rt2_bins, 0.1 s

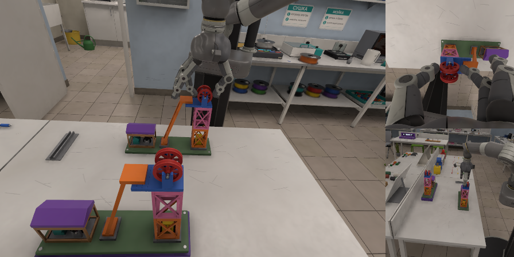R 458 57 259, -1 0 -100, 32 -95 -1, 47, tips 0 -36 176, 30 97 175, 0 34 178, -30 95 175. Camera 1021 162 521, -79 -19 -59, -29 95 8

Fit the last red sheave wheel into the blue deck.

0 128 128 130 128 128 128 160 128 128 128 128 138 122 128 129 128 128 139 122
